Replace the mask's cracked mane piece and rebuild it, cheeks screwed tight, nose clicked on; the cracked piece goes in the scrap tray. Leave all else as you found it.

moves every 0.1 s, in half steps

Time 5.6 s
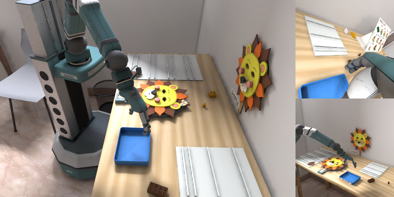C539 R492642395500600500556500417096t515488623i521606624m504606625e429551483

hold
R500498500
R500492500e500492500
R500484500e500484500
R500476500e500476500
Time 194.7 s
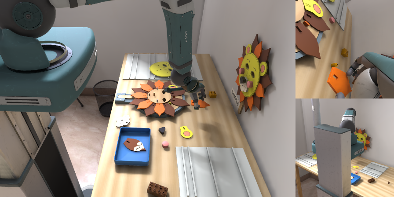C539 R560654433535592481550499587028t516518607i516576608m506545563e510519405

R453498591503488506500
R447500592505488507500
R442500589504488509500
R443502585502488508500
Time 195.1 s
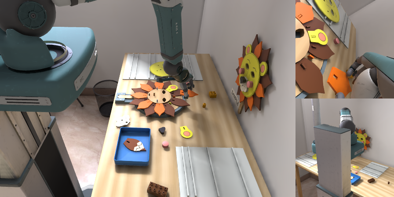C539 R549653454532594486541499591028t516518607i516576608m506545563e503519415

R454518564501492505500
R467538541502494504500
R482548520
R493542508
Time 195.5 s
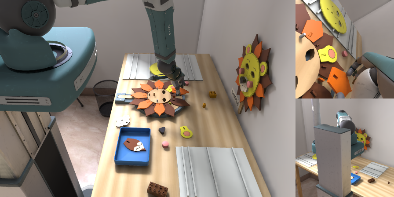C539 R542659463529595489537500593028t516518607i516576608m506545563e499525420

R497526501
hold
hold
hold
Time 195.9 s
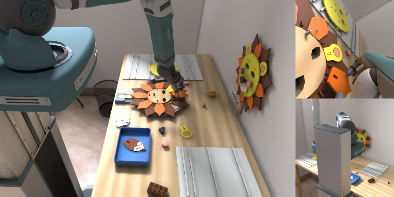C539 R541663463529595489537499593028t516518607i516576608m506545563e499528420

R502504501499494495500
R504510500498490492500
R503512499
R501510498499498497500
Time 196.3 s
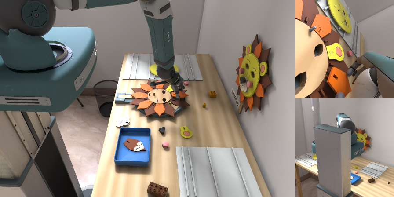C539 R542664463533594489533499594028t516518607i516576608m506545563e499530421

R500508500
R500506500
R501504498t500510498
R499502497
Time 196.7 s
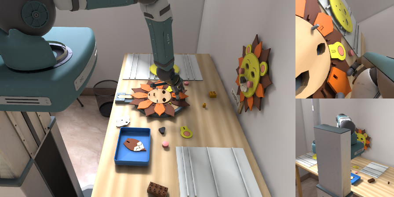C539 R542666463534593489533499594028t516518607i516576608m506545563e499532421

hold
hold
R501500503
hold
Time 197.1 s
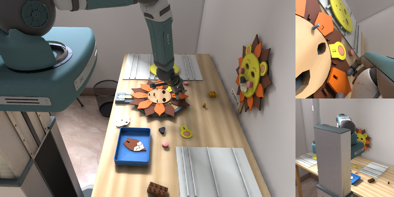C539 R542666463534593489533499594028t515518607i516576608m506545563e499532421

R501502503
hold
hold
R498500499
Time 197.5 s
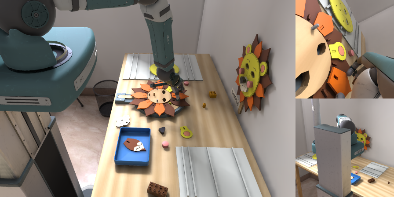C539 R542666464534594489533499594028t515518607i516576608m506545563e499532421

R498502496
hold
hold
hold
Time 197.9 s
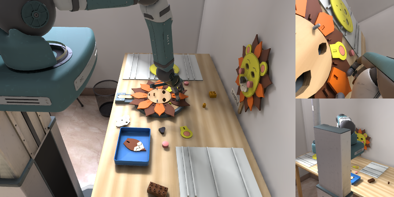C539 R542666463534594489533499594028t515518607i516576608m506545563e499532421

R498502499
R498502499501502503500
hold
hold
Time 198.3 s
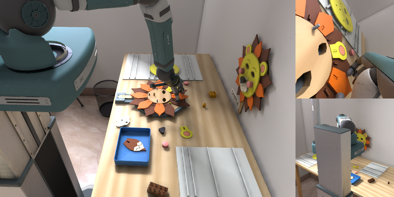C539 R542667463533594489534499594028t515518607i516576608m506545563e499532421

Rt500507498i501492498
Rt500502499i500497499
Rt500499500i500501500
R500498500t499497502i499503502
Rt499495504i499506505
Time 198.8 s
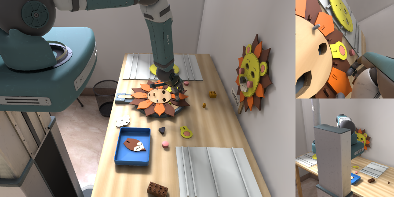C539 R542667463533594489534499594029t515517608i516577608m506545563e499532421

Rt499493506i499506506m500499505
Rt500495504m500498507
Rt499497503m500498508
Rm500500506
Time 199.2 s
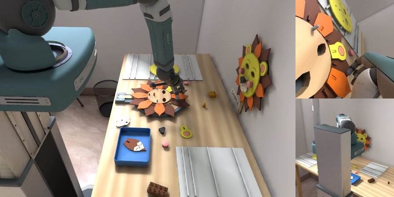C539 R542666463533594489534499594036t514512613i515583614m506543570e499532421

R498500499t500498501m500500504
R498498499t501498501
R500492500t502498500
R500482500t502498500
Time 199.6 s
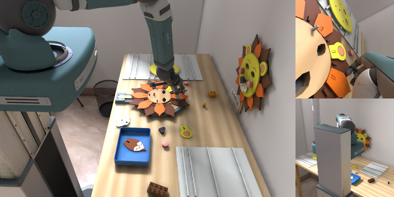C539 R542665463533594489534499594038t514510614i515583614m506543574e499531421

R500474500t501500500
R500472500
R500480500
hold
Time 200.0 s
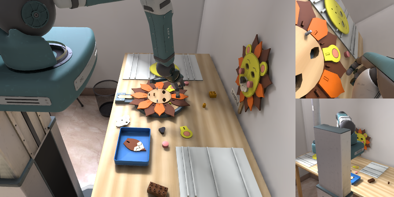C539 R542660463533594489534499594038t515510614i515583614m506543574e499526421

hold
hold
R502476497500502500500
R502456488502504501500
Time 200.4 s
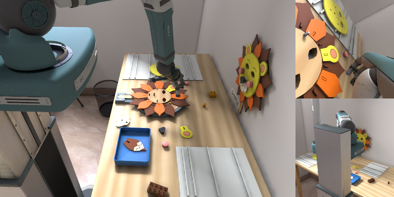C539 R542657463532594489534499594038t515511614i515583614m506543574e499525420

R508458466504514505500
R514476439506522510500
R518490425507528511500
R515496417507530511500
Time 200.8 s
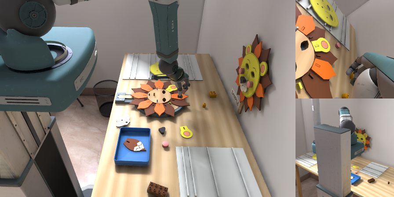C539 R544653451525596489549497587038t515511614i515583614m506543574e502517416

R512500415507532511500
R509500415506532513500
R508500417507532511500
R505500418507532511500
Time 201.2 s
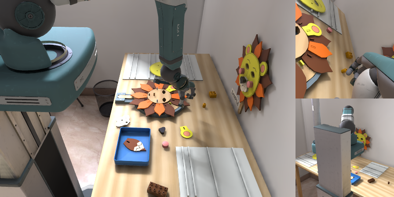C539 R545653434514599490568498573038t515511614i515583614m506543574e508514408

R501500418508532509500
R500500419508532509500
R496500422508532509500
R493502423508534509500
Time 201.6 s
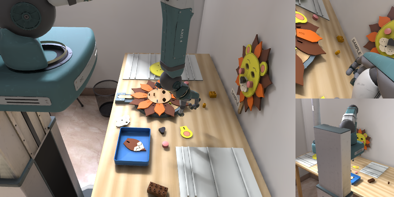C539 R544653418505600494583499555038t515511614i515583614m506543574e513513400

R490514425508532509500
R490530432509530508500
R495548453506520506500
R498562476
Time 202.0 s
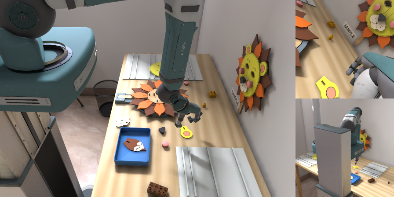C539 R542660407499600499592501540038t515511614i515583614m506543574e517517393

R499560490500502500500
R499546497
R501524498
hold
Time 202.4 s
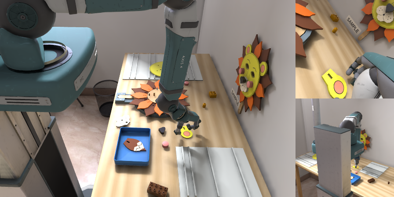C539 R542668406500600499592501539038t515511614i515583614m506543574e518527392

hold
hold
R500510500
R500518500
R500520500
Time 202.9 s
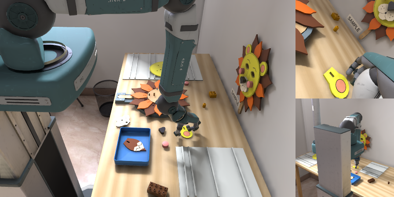C539 R542671406499600499592501539038t515511614i515583614m506543574e518529392

R502516501500498500500
R500512500
R500510500
R500508500500500500500
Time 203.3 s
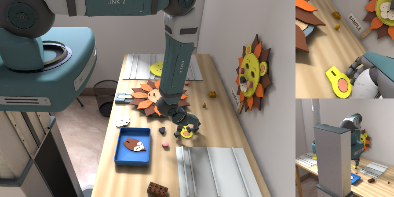C539 R542672406500600499592501540038t515511613i515583614m506543574e518531392

hold
Ri501499500
Rt500501500
Rt500504495i501494494
R500508500t501505494
R502508501t501505494
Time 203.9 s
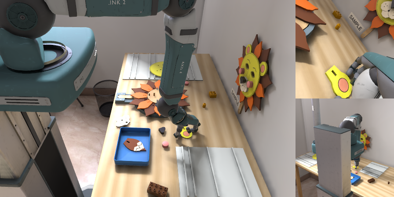C539 R542673406499600499592501540033t515513611i516579611m506543574e518532392

R500504500t501504497i501496498
Rt499500500i500501500
Rt499502500i500497499
Rm500500498
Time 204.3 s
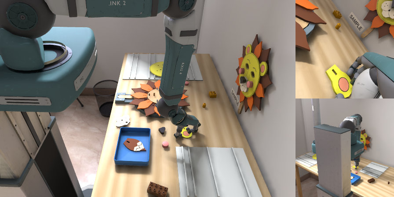C539 R542674406500600499592501540029t516516607i516577608m506543574e518533392

Rt501504499i501496499m500500497
Rt501504499i501495499m500500497
Rt501504499m500500497
R500500500
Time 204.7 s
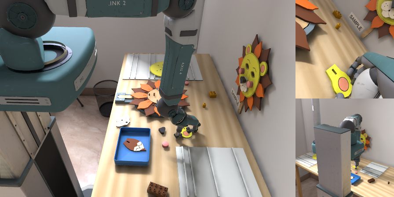C539 R542674406500600499592501540028t516517607i516577607m506544570e518533392

R500498500
R500496500
R500494500t500505499i501494499m500500498
R500492500
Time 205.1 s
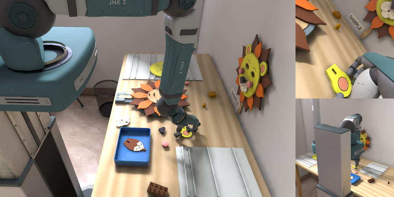C539 R542673406500600499592501540028t516517607i516577608m506544568e518532392

R500490500t500506498i501493498m500501498
R502488501
R500486500t500508498i501491497m500501498
R500484500
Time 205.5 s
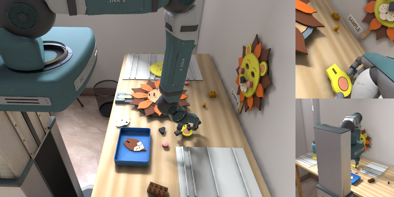C539 R542670406500600499592501540028t517518607i516577608m506545566e518530392

R500480500
R501480498t500509498i502489497m500500498
R498486499
R500494500
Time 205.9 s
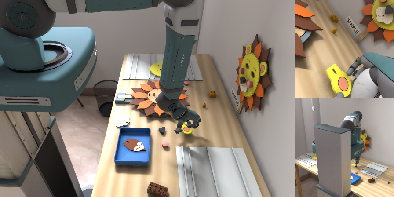C539 R542667406500600499592501540028t516518607i516577608m506545564e518526392

hold
hold
R500474500
R500448504500498500500
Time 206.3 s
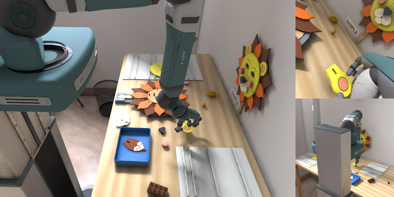C539 R542663406500600499592501540028t516518607i516577608m506545564e518524392

R499434522498492499500
R495438545497482498500
R492458571493472496500
R487484587491466495500
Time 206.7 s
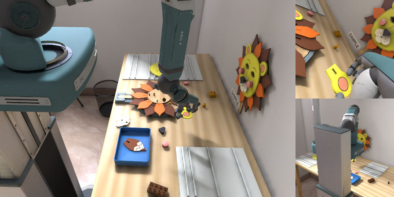C539 R541653417502600495585500553028t516518607i516577608m506545564e514512397

R480498595491464495500
R477500597494464494500
R470500598494464494500
R468502592494466494500
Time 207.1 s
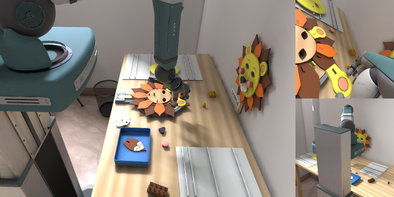C539 R536653436508599491569501573028t516518607i516577608m506545564e507513409

R472520574496472495500
R480538551498482496500
R488548525
R494544510500496500500
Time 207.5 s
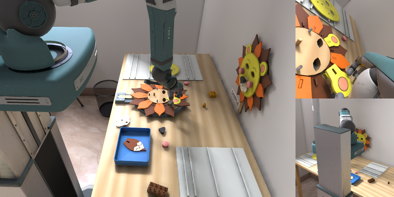C539 R533661445511599490560501580028t516518607i516577608m506545564e503519415

R496526502
hold
R500500500
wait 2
R501502498499498497500
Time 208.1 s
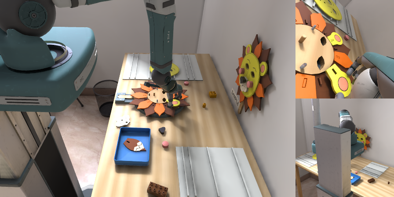C539 R533663445512599490560501580028t516518607i516577608m506545564e503523416

R504504498499494495500
R504506498
R503506499
R500506500
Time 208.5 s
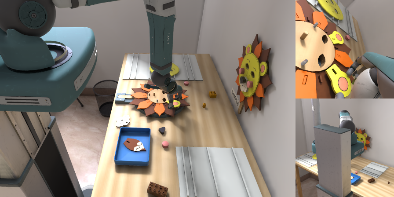C539 R534664445514598490557500582028t516518607i516577608m506545564e503524416

hold
R498504499
hold
hold
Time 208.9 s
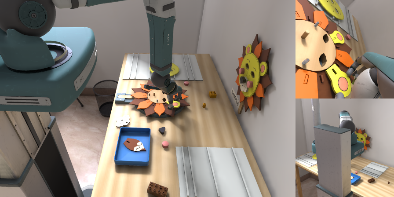C539 R534665445514598490558500582028t516518607i516577608m506545564e503525416

hold
R500500500
R502500501
R502502501
R502502501
hold
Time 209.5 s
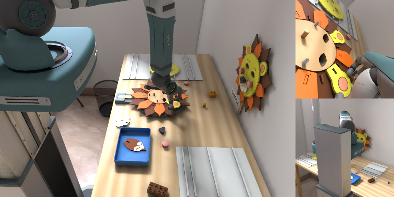C539 R534665445514598490558500582028t516518607i516577608m506545564e503525416

R499500497
R499502497
hold
R501502498
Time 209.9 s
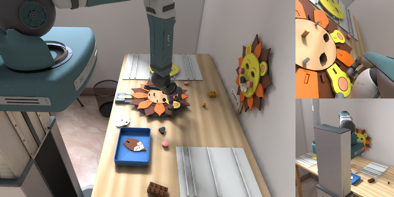C539 R534666444514598490558500582028t516517607i516577608m506545564e503526416

hold
hold
hold
R500502500498498499500
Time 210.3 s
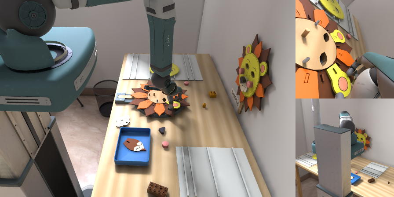C539 R534666444514598490558500582028t516518607i516577608m506545564e504526416

R500504500
R500506500498498499500
R500506500
R500504500
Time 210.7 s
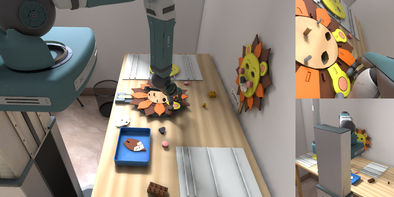C539 R534667444515598489556501583028t516517607i516577608m506545564e503527416

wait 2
Rt500505499i501495499m500500499
R500498500t500499500i500499500m500500501
R501496498t500498500i500502501m500500501
R501492498t499495503i499505504m500500501
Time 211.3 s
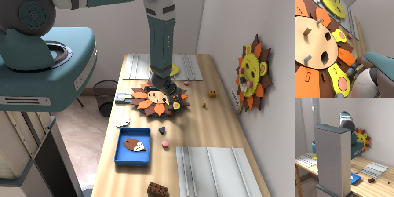C539 R534667444515598489556501583029t516517607i516577608m506545564e504527416

R500488500t499494506i499506506m500499502
R500482500m500499505
R500474500m500500506
R500472500m500500506
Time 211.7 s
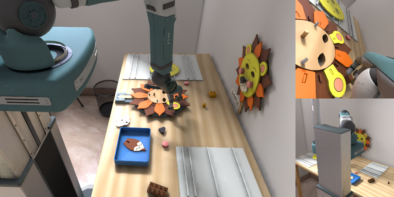C539 R534663444515598489556501583037t515511613i515583614m506544569e503523416

R500480500m500500505
hold
R500498500
Rm500500501
R500496500
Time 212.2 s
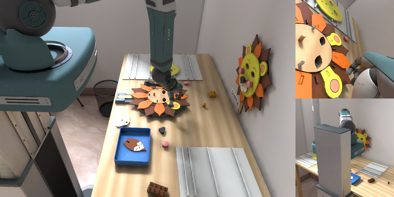C539 R534660444515598489556501583037t515511613i515583614m506544574e503521416

R500476500
R499454502
R489436507502498501500
R472434516502498504500
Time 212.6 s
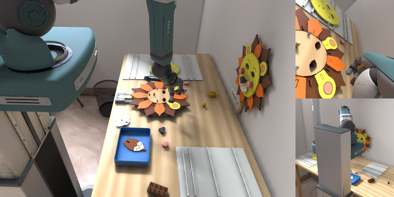C539 R533652445515598489556500583037t515511613i515583614m506544574e502513415

R448454530505498507500
R427480543507498508500
R416494546507496511500
R411498546507498511500
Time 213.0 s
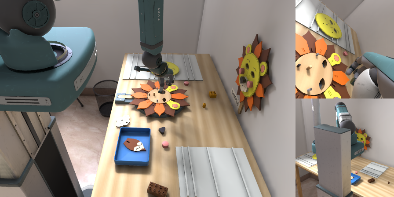C539 R520646453510599494554500584037t515511613i515583614m506544574e494506420

R413500540507498511500
R416500535507498511500
R425500526506498510500
R440500521505498507500
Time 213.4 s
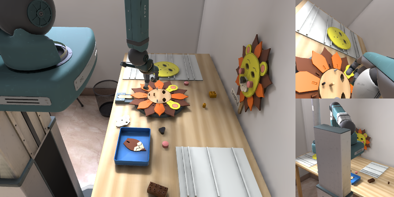C539 R503646460502600499553500585037t515511613i515583614m506544574e485506427

R464500511
hold
hold
R499500502
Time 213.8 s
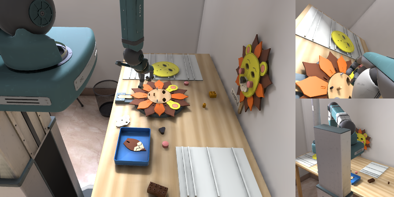C539 R498646461500600500552500585037t515511613i515583614m506544574e483506429

hold
R500500500500500500500
B500500499
B499500494
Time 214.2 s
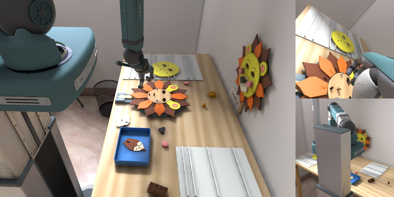C539 R498646461500600500553500585037t515511613i515583614m506544574e483506429

B497500486
B496500478
B495500471
B494500464
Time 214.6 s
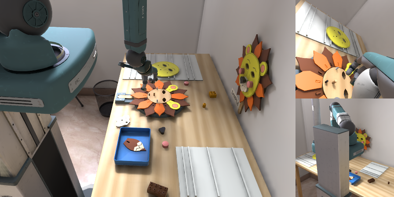C539 R503646456500600500558500581037t515511613i515583614m506544574e485506426

R501500498 B493500458
B491500451
B490500445
B489501439
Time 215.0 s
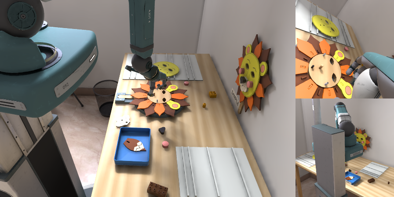C539 R513646444500600500569500572037t515511613i515583614m506544574e490506417

B489501434
R503500499 B487501429
B487501426
B486501422
